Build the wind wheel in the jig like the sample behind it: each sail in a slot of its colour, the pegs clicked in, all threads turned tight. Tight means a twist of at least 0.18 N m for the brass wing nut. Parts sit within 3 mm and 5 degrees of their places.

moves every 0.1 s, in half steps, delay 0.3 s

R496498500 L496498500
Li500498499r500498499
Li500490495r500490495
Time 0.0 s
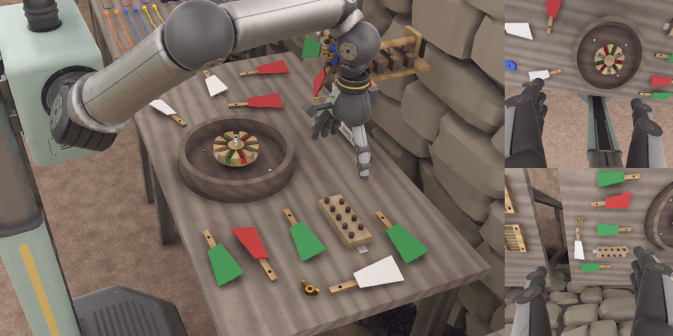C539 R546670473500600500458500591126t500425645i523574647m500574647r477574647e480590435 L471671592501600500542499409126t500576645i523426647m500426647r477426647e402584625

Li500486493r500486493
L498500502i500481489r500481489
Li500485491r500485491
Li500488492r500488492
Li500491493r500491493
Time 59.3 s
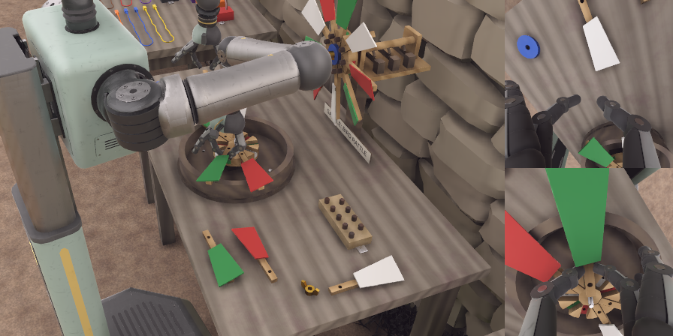C539 R481737556490600499406491532008t500486643i523580644m500512646r477580644e527638501 L461726663493600501599507487024t500522645i523399631m500480646r477398629e399624651

R500518498
R500518498t500522489i500499500m500465478r500499500
R500514498500500498500t500508497m500487495
R500512500t500499500i500501500m500500501r500501500
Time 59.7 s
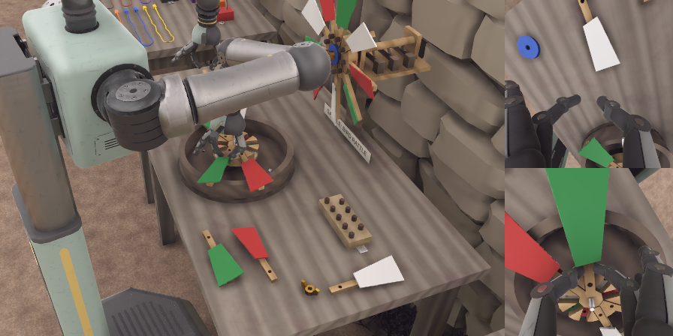C539 R481739556491600498406492532008t500486643i523580644m500512646r477580644e527639502 L461727663493600501599507487024t500522645i523399631m500480646r477398629e399625651

R500506500i500501500m500500499r500501500
Rm500500499
Rt500499500m500500499
Rt500497500m500501500
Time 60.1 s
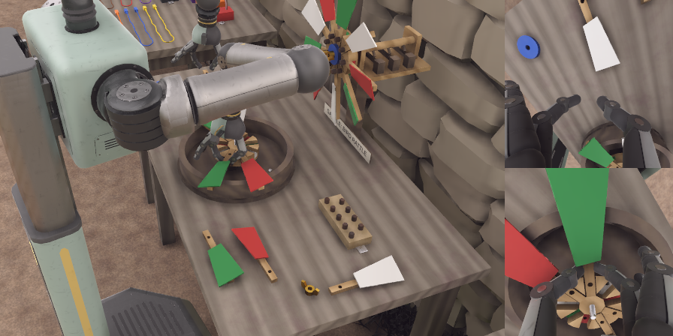C539 R481743557492600498405493532013t500484644i523580644m500514647r477580644e526642504 L461727663493600501599507487024t500522645i523399631m500480646r477398629e399624651

Rt500496500m500503500
hold
Ri500507496m500504500r500507496
Ri500513493r500513492
Rt500499501i500517489r500517489
Ri500514490r500513491
Rt500499501r500509493
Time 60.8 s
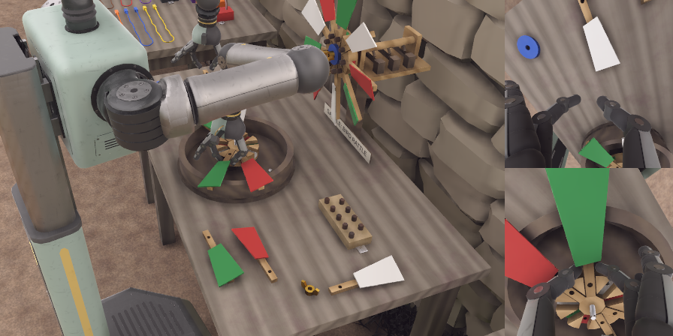C539 R481743557492600498405493532021t500480644i523584643m500519647r477584643e526642504 L461727663493600501599507487024t500522645i523399631m500480646r477398629e399625651

Ri500506495r500506495
hold
hold
R498466496
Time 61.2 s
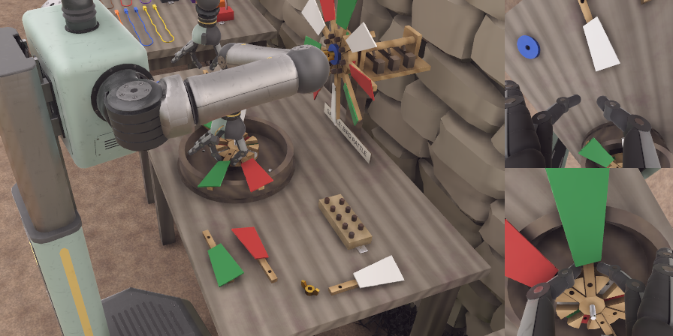C539 R481743557492600498405493532023t500479645i523600632m500520647r477599632e526642504 L461727663493600501599507487024t500522645i523399631m500480646r477398629e399625651

R504436490500502500500e502454484
R529436463500510500500e513432448
R553456429502518500500e522444410
R572482407502522498500
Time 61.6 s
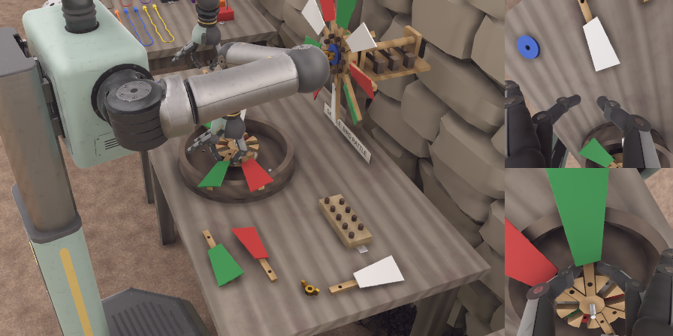C539 R481738557492600498406493532024t500478645i523602630m500520647r477602629e527637502 L461727663493600501599507487024t500522645i523399631m500480646r477398629e399624651

R578502400500524498500
R580514398500526500500
R578516402500526500500e504512376
R578516400500526498500e495510374
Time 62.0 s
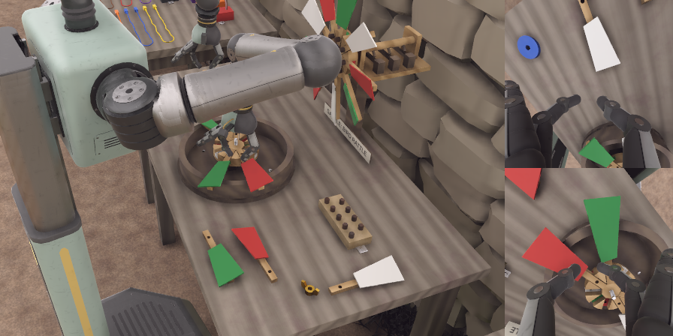C539 R491730544492600500410493542024t500478645i523602630m500520647r477602629e531630485 L461727663493600501599507487024t500522645i523399631m500480646r477398629e399624651

R580514398500526496500e484514378
R578514400500524498500e476516386
R580514398500526498500e468522391
R578514400498526498500e466528401
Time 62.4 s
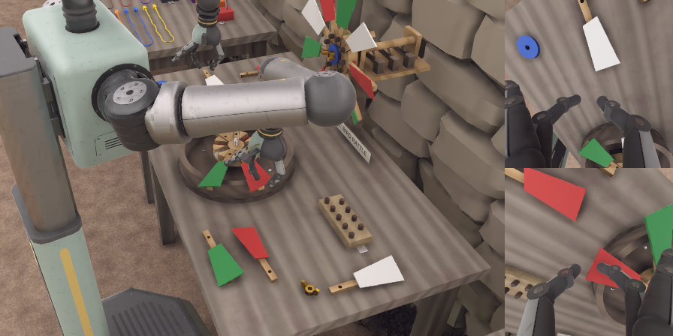C539 R509734522493600502420493559024t500478645i523602630m500520647r477602629e532632456 L461727663493600501599507487024t500522645i523399631m500480646r477398629e399624651

R578516398498526498500e462528409
R578516400498526496500e462522423
R578516400498526496500e463518437
R578514400500526498500e465514447
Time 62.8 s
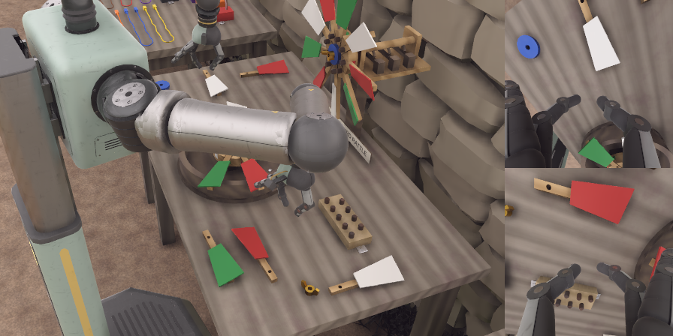C539 R529738498494600503435494575024t500478645i523602630m500520647r477602629e523639426 L461726662493600501599507487024t500522645i523399631m500480646r477398629e399624651

R578516402500524498500
R574522405498524496500
R564528417498522498500
R543534447498514498500
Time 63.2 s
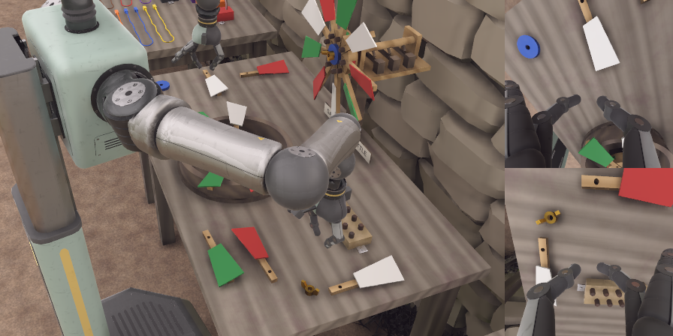C539 R544741479496600504448494585024t500478645i523602630m500520647r477602629e516641416 L461726662493600501599507487024t500522645i523399631m500480646r477398629e399624651

R521536474500506498500
R504522492500502498500
R498504498
hold
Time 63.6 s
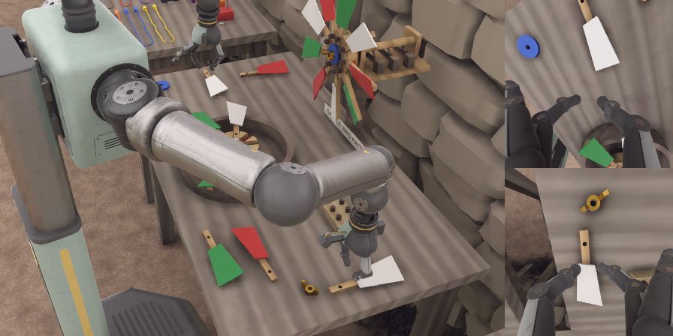C539 R558747462497600504462495592024t500478645i523602630m500520647r477602629e513644411 L461726662493600501599507487024t500522645i523399631m500480646r477398629e399624651

hold
hold
hold
R498498502
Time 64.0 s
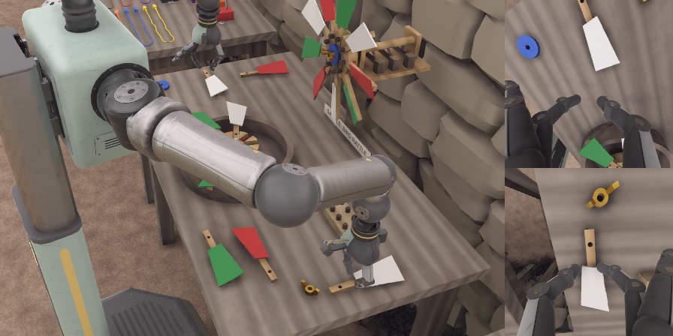C539 R559750461498600504463496593024t500478645i523602630m500520647r477602629e513645411 L461726662493600501599507487024t500522645i523399631m500480646r477398629e399624651

R498498504
hold
hold
hold
R494518504500502500500
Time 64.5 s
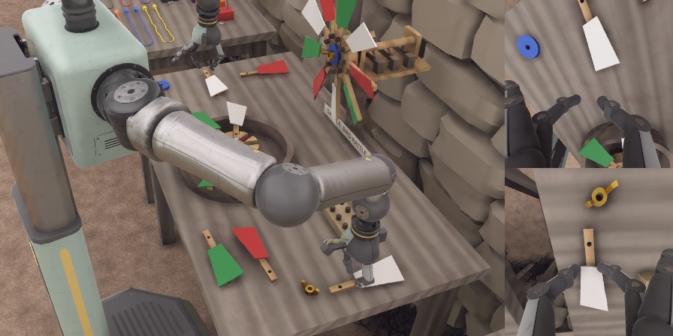C539 R559750461498600504463496593024t500478645i523602630m500520647r477602629e514645412 L461726662493600501599507487024t500522645i523399631m500480646r477398629e399624651

R494536506t500502500m500498500
R496536504t500505500m500495500
R498526500t500505500m500495500
R498514500t500505500m500495500
Rt500505500m500495500
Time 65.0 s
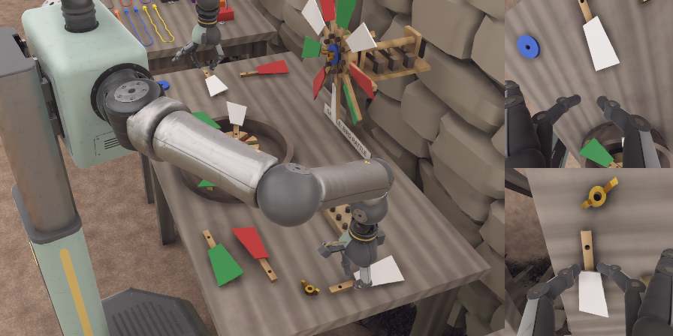C539 R559754462498600504464496593023t500479645i523602630m500520647r477602629e515646413 L461726662493600501599507487024t500522645i523399631m500480646r477398629e399624651

Rt500505500m500494500
R496502500500500500500t500506498m500490496
Rt500518491i500497502m500472484r500497502
Rt500528483i500494505m500459471r500494505
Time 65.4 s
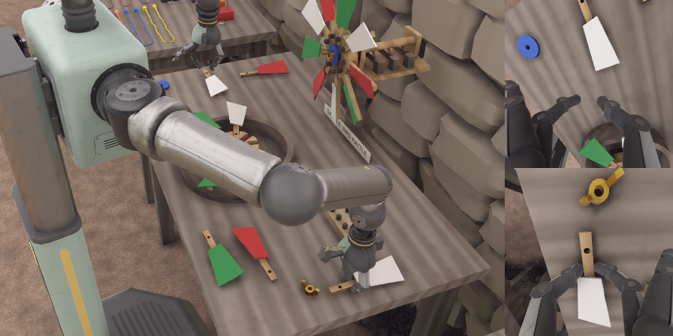C539 R559758462498600504464496593014t500483645i523602630m500515647r477602629e516647414 L461726662493600501599507487024t500522645i523399631m500480646r477398629e399624651

Rt500531481i500494505m500457468r500494505
R498496500t500530482i500494505r500494505
R498476500t500529483i500494505r500494505
R498454500i500493505r500493505
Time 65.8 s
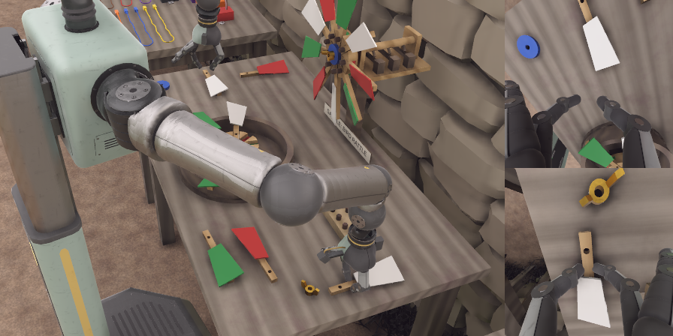C539 R559758462498600503464496593009t500486644i523598633m500512646r477598633e516647414 L461727662493600501599507487024t500522645i523399631m500480646r477398629e399624651

R498446500r500494504
R498452500
R498470500m500456468r500496502
R498488500
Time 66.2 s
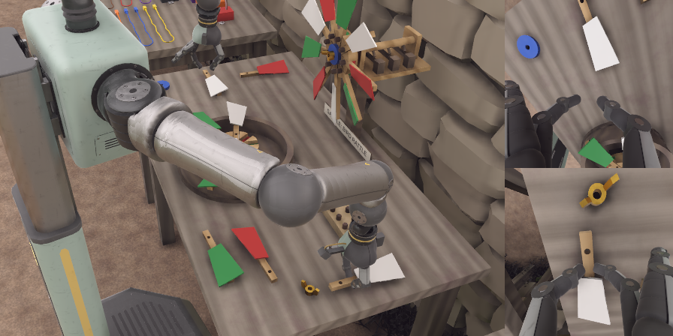C539 R559752462498600504464496593008t500486644i523590639m500512646r477591639e514646412 L461726662493600501599507487024t500522645i523399631m500480646r477398629e399624651

Rr500496502
Rr500495503
R496494500
R492470508500502500500
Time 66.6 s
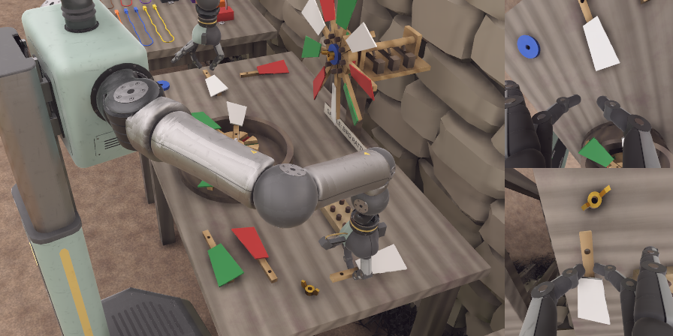C539 R559747462498600504464496593008t500486644i523586642m500512646r477586641e513645411 L461726662493600501599507487024t500522645i523399631m500480646r477398629e399624651

R486446524500506498500
R469442559502514498500
R450452593502522500500e523478530
R442466613502528500500e537476549
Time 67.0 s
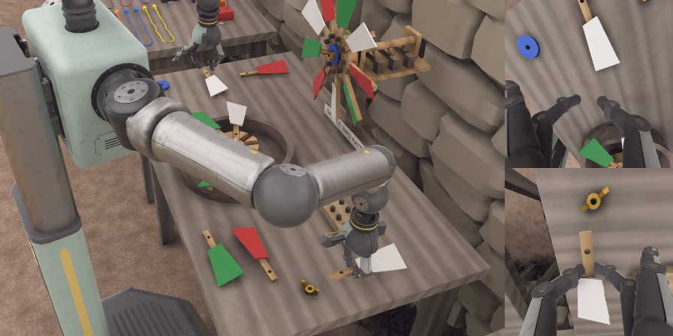C539 R558744463498600504464496593008t500486644i523586642m500512646r477582644e513645411 L461726662493600501599507487024t500522645i523399631m500480646r477398629e399624651

R440478617500528500500e545480563
R438486617502528500500e547482573
R436486619502530498500e548482587
R436486619502530498500e546482595
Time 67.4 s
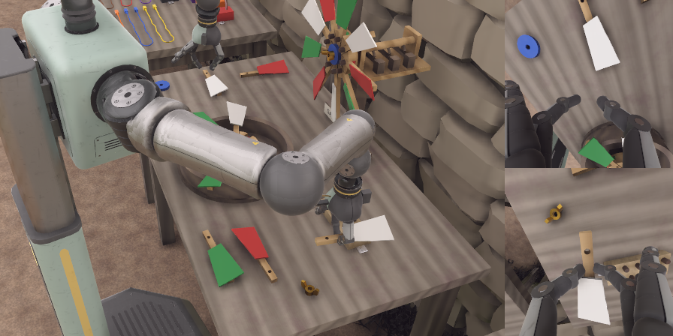C539 R549734481500600505479495598008t500486644i523586642m500512646r477581644e516641416 L461726662493600501599507487024t500522645i523399631m500480646r477398629e399625651

R436486619504530500500e542486607
R438484617504528500500e536490613
R438484621502528498500e529474627
R438488617502530498500e515466636
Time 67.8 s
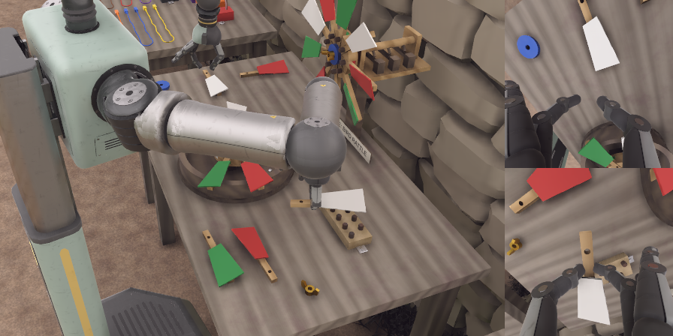C539 R534731510502600505503495600008t500486644i523586642m500512646r477581644e529636440 L461727662493600501599507487024t500522645i523399631m500480646r477398629e399625651

R438486615502530498500e503472636
R436484617502530500500e489470642
R438490615502528498500e479476638
R444510607502526498500e475504626
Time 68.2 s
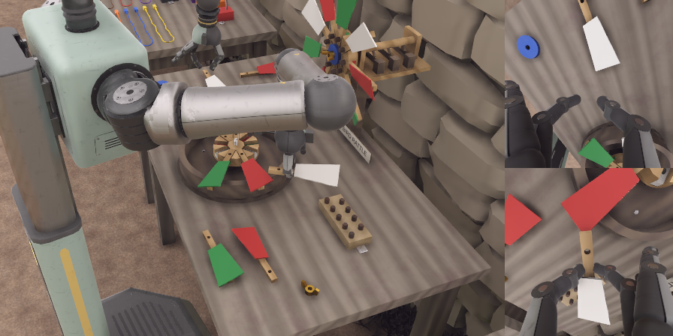C539 R522729533504600505522494597008t500486644i523586642m500512646r477581644e533631461 L461727663493600501599507487024t500522645i523399631m500480646r477398629e399624651

R450532591502524500500e474524609
R469544555504514500500
R488546520502506498500
R498530500
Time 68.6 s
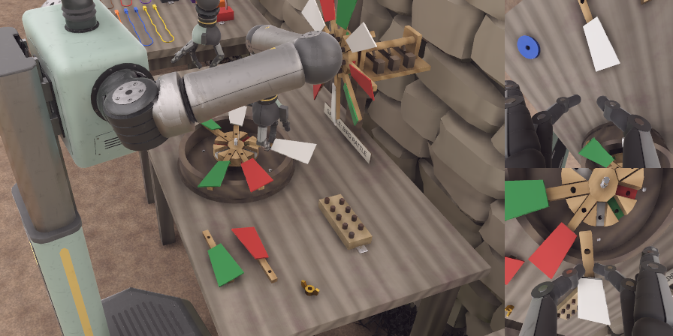C539 R509728558507600504542493591008t500486644i523586642m500512646r477581644e529628492 L461727663493600501599507487024t500522645i523399631m500480646r477398629e399624651

R500508496502500500500
hold
hold
hold
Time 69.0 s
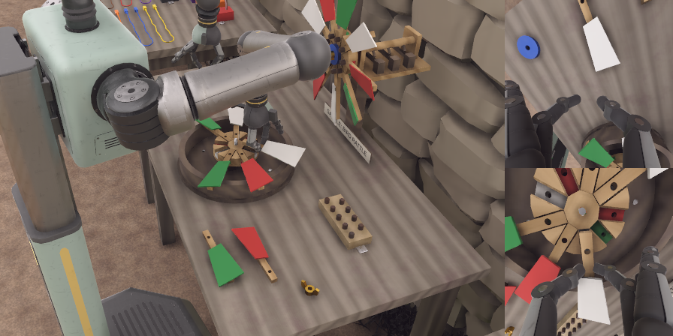C539 R505737566507600504548493587008t500486644i523586642m500512646r477581644e526633502 L461727663493600501599507487024t500522645i523399631m500480646r477398629e399624651

R500498496
R500498494
R502498492
hold
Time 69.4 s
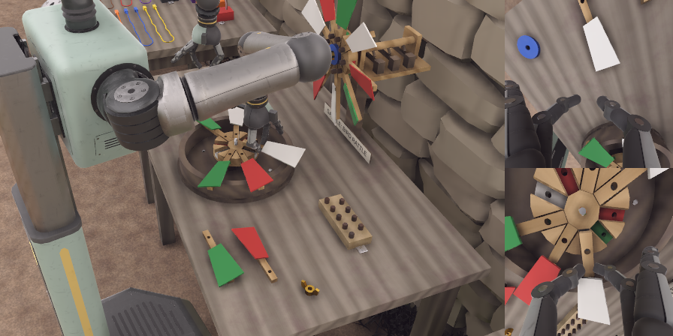C539 R505737566507600505548492587008t500486644i523586642m500512646r477581644e526634501 L461727663493600501599507487024t500522645i523399631m500480646r477398629e399624651

hold
hold
R498506498
R498514500500498500500
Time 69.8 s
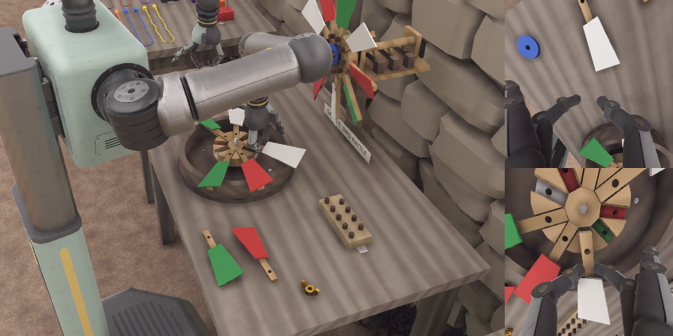C539 R505737565507600505548492587008t500486644i523586642m500512646r477581644e527634501 L461727663493600501599507487024t500522645i523399631m500480646r477398629e399624651

R500518500
R500518498t500522489i500502499m500464478
R498516498t500508497i500501500m500486495
R496512498t500499500m500500501
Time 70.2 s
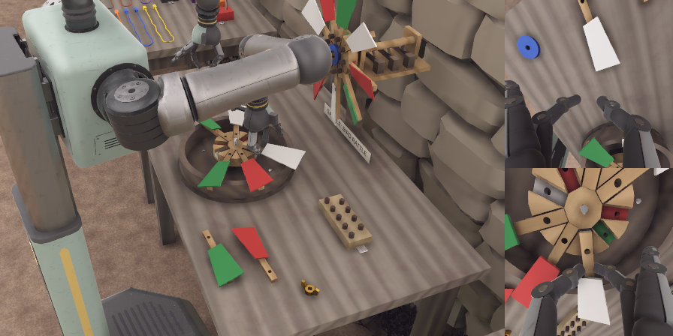C539 R505740566507600505547492588008t500486644i523586642m500512646r477581644e527635501 L461727663493600501599507487024t500522645i523399631m500480646r477398629e399624651

R496506498i500499500m500500499
Rm500500499
Rt500499500m500500499
R500500498t500497500i500505497m500502500r500501499
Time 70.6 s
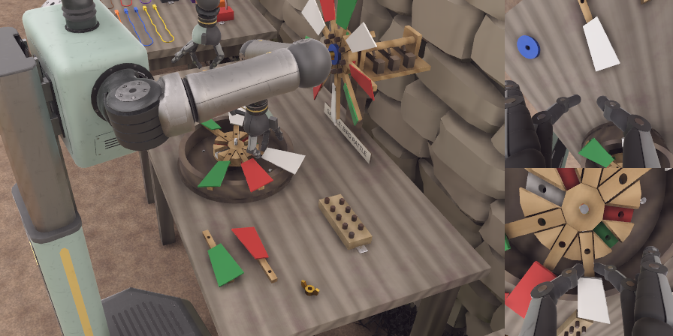C539 R505743566507600505547492588013t500484644i523585643m500515647r477581644e527637502 L461727663493600501599507487024t500522645i523399631m500480646r477398629e399624651

Rt500494500m500505499r500508495
Rt500494500i500511493r500513492
Rt500496501i500515489m500503500r500513491
Rt500499501i500511492r500512491
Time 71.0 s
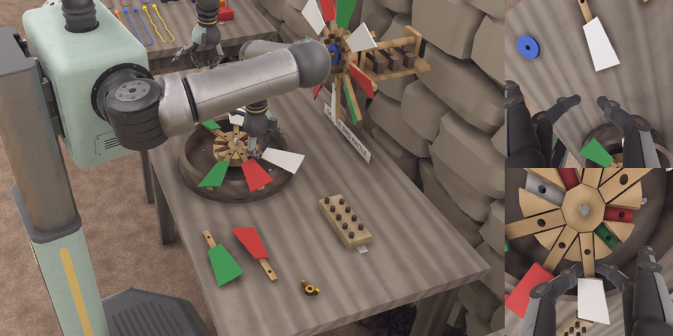C539 R505743566507600505547492588016t500482644i523583644m500516647r477582644e527638502 L461727663493600501599507487024t500522645i523399631m500480646r477398629e399624651

Rr500509493
Rr500507495
R498498498i500504497
Ri500504497
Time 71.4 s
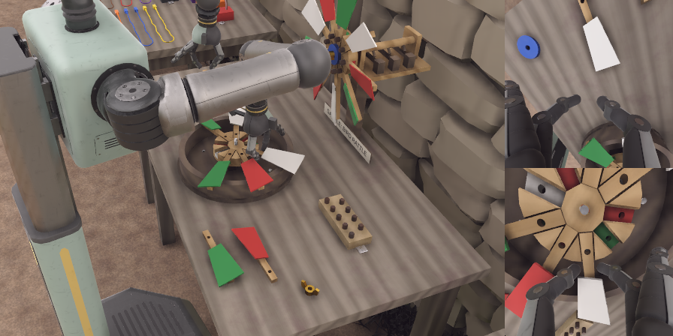C539 R505743566507600505547492588024t500478645i523594636m500520646r477597634e527638502 L461727663493600501599507487024t500522645i523399631m500480646r477398629e399624651

Ri500504497
Ri500504496r500501499
Ri500504496
Rr500502498
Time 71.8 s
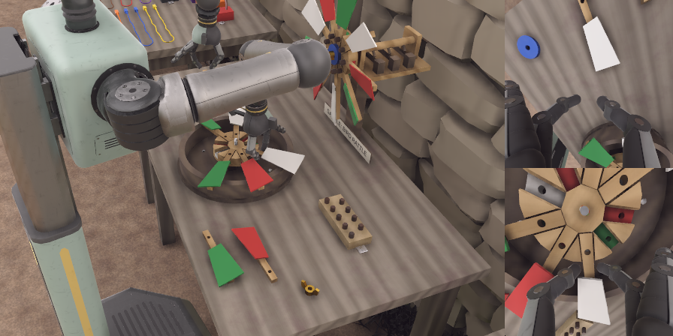C539 R505743566507600505547492588024t500478645i523598633m500520647r477601631e527638502 L461727663493600501599507487024t500522645i523399631m500480646r477398629e399624651

R498486498 L498500506500496500500
R498462498 L498504522500490500500
R504440480500498502500 L497518546500480498500
R511430448500496502500e513452440 L495538568500470498500e514544508
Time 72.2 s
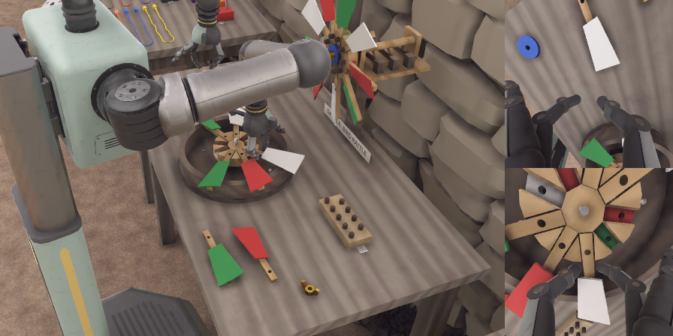C539 R505742566507600505547492588024t500478645i523602629m500520647r477601631e527637502 L461727663493600501599507488024t500522645i523399631m500480646r477398629e399625651

R516442416500494502500e520456412 L494552582500464498500e524554506
R520466392500492502500e522476392 L494558588502462498500e534560503
R524486378500490502500e518492378 L494558586504464498500e538564503
R526494377500490502500e511496374 L494556578502466498500
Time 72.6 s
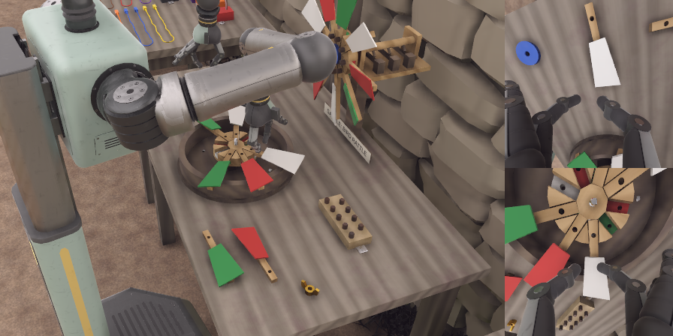C539 R506730559506600506546492589024t500478645i523602629m500520647r477601631e528630496 L461733675494600499600506505024t500522645i523399631m500480646r477398629e400629652

R524496376500490502500 L495548562502472498500
R522494378500490502500 L497536538502484498500
R523494374498490502500 L498524518502492498500e520536492
R525494374498490500500
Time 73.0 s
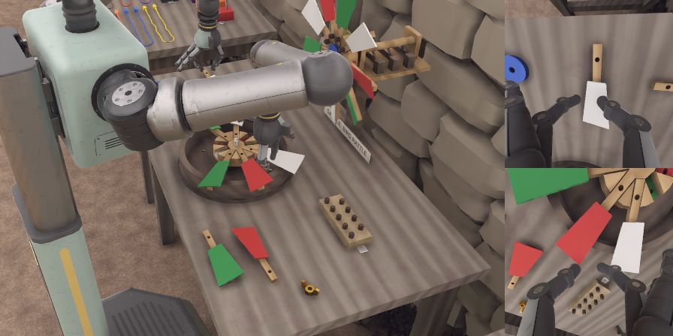C539 R512727531504600507538492592024t500478645i523602629m500520647r477601631e532627462 L460747695496600498594505533024t500522645i523399631m500480646r477398629e410644652

R522496380498490500500
R522498386498490502500e446526377
R518500406500492502500e446524401
R511502432
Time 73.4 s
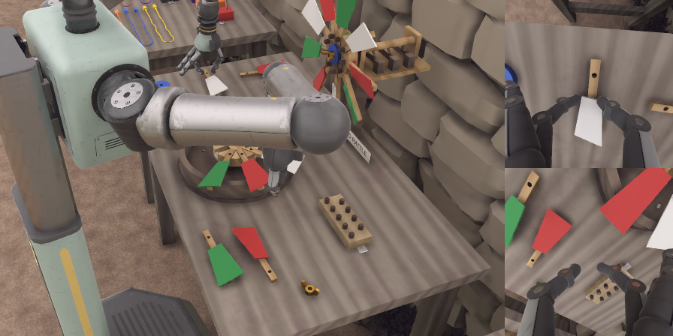C539 R517726507503600507532492595024t500478645i523602629m500520647r477601631e527630438 L459751697496600498593504536024t500522645i523399631m500480646r477398629e412648651

R507504458498498500500
hold
hold
R498498500
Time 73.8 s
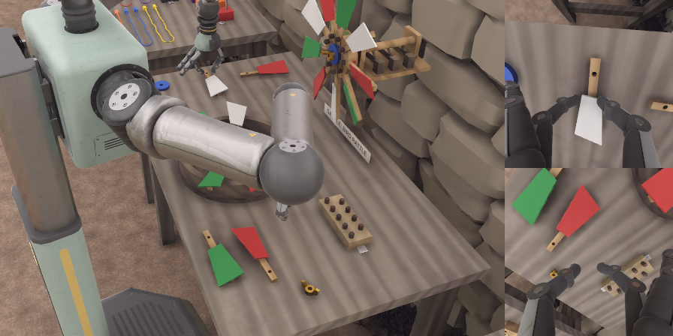C539 R520727489502600508527492596024t500478645i523602629m500520647r477601631e514637413 L459750697496600498593504536024t500522645i523399631m500480646r477398629e412648651

hold
L498506500
L502524506
L502534508500498500500t500497500i500498498m500503500
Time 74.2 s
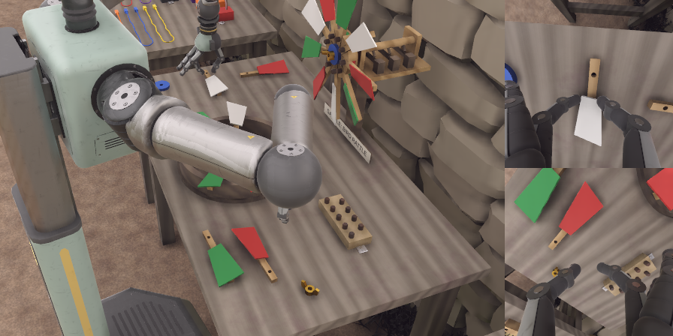C539 R521727489502600507527493596024t500478645i523602629m500520647r477601631e514637413 L460750697496600498593504536024t500522645i523399631m500480646r477398629e412648651

L500530506t500495500m500504500
L498520502m500504500
Lt500495500i500498498m500504500
Lt500496500m500504500
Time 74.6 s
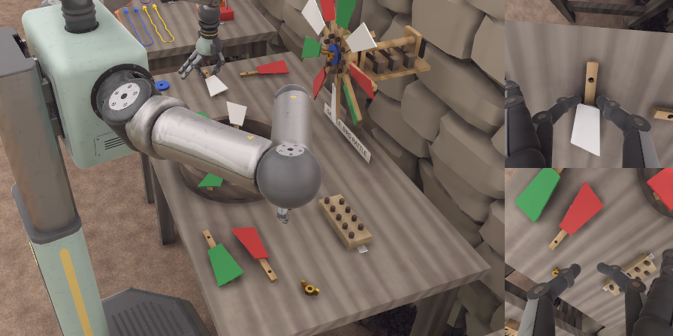C539 R521727488502600507527493596024t500478645i523602629m500520647r477601631e514637413 L460756699496600498593504537021t500520645i523399631m500481646r477398629e415652650

Lt500496500m500504500
Lt500495498i500498498m500509497r500501501
Lt500483492i500501500m500526486r500505504
Lt500472484i500504503m500540473r500506505
Lt500470482i500505504m500542470r500506505
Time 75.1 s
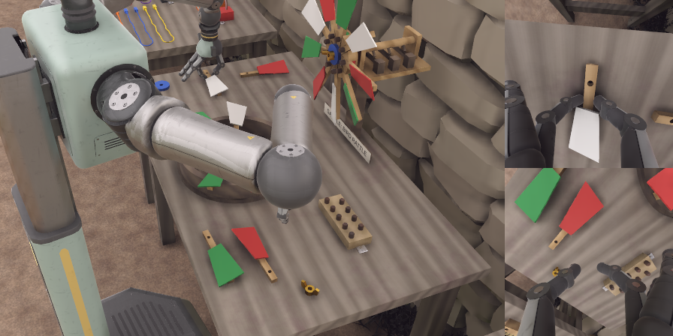C539 R521727488502600507527493596024t500478645i523602629m500520647r477601631e514637413 L460757699497600498593504537013t500516645i523400631m500485647r477398629e416654649

L496488496i500504503m500542470r500506505
L496466496i500503502r500507505
L498448498t500472484i500502501r500507505
L496444498i500501500r500507504
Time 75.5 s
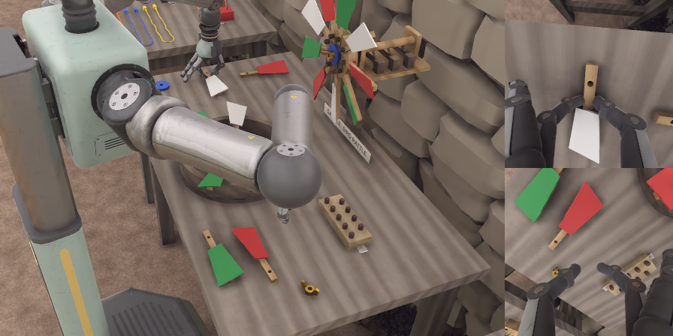C539 R521727489502600507527493596024t500478645i523602629m500520647r477601631e514637413 L460757699496600498593504537009t500514643i523407638m500487645r477404634e416653650

L498458498r500507504
L498480498i500497498r500507504
Lr500507504
hold
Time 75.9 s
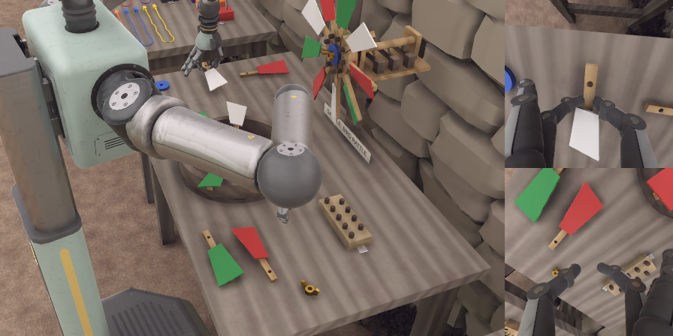C539 R520726489502600507527493596024t500478645i523602629m500520647r477601631e514637413 L460748699497600498593504537009t500513643i523415642m500487645r477412640e413647651

hold
hold
hold
hold
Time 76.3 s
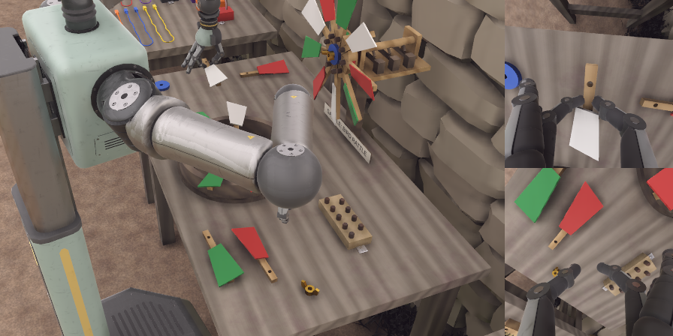C539 R521727489502600507527493596024t500478645i523602629m500520647r477601631e514637413 L460746699496600498593504537009t500513643i523414642m500487645r477420644e413647651

hold
L498470492500502500500
L498442482500504500500
L501426452500514500500
L504428418498524500500
L506450394498532500500
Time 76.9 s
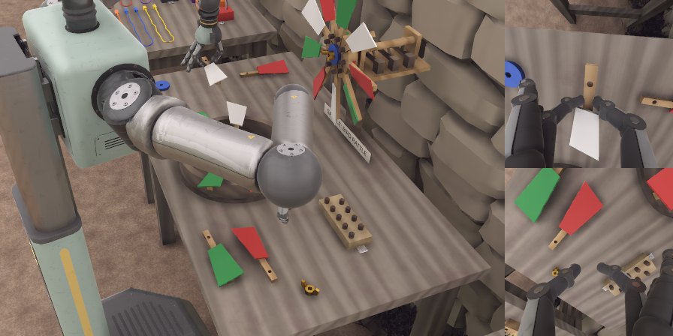C539 R521727489502600507527493596024t500478645i523602629m500520647r477601631e514637413 L460743698496600498593504536009t500513643i523414642m500487645r477420644e412645651

L508474378498536502500
L511488372498538502500
L513492370498538502500e500476496
L511494372498538502500e510470494
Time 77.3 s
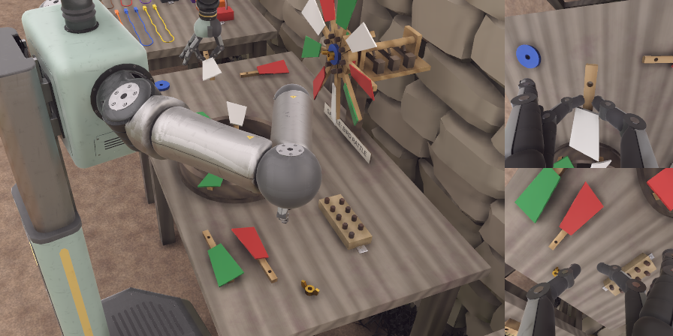C539 R520726488502600507527493596024t500478645i523602629m500520647r477601631e514637413 L462730676496600499599504514009t500513643i523414642m500487645r477420644e399635654

L509492368498540502500e522478492
L509492372496538502500e530486493
L511492372496538502500e544490489
L511492374498538500500e552488485
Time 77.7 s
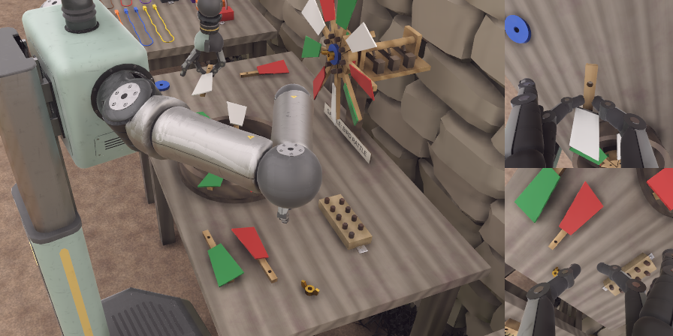C539 R521726489502600507527493596024t500478645i523602629m500520647r477601631e514637413 L464729652494600500599506489009t500513643i523414642m500487645r477420644e399631653

L511494372498538500500e565474475
L511492372498538502500e577464466
L509492372498538502500e583472460
L509492370498538502500e589484454
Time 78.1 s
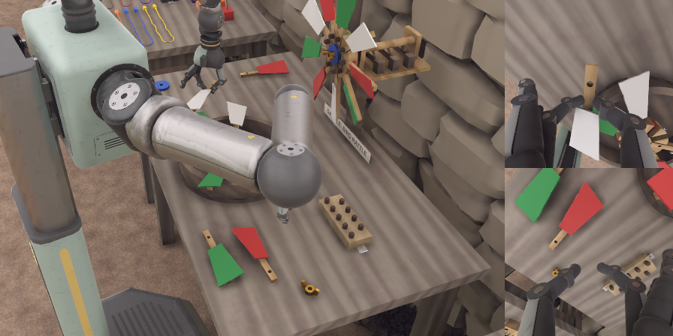C539 R521727489502600507527493596024t500478645i523602629m500520647r477601631e514637413 L467727620494600501590506457009t500513643i523414642m500487645r477420644e411626649

L511492374498538502500e591490446
L511494374498538502500e593492436
L509500374498538502500e594496426
L508518386498534500500
